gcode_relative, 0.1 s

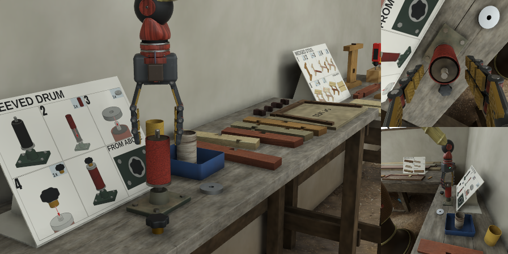R 644 290 168, 0 0 -100, -72 -70 0, 74. Camera -155 1088 475, 64 -73 -25, -75 -66 -1

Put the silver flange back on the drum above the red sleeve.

G91 G1 X-1.6 Y-5.7 Z15.8 A-0.1 B-0.1 C-0.9 S74.2
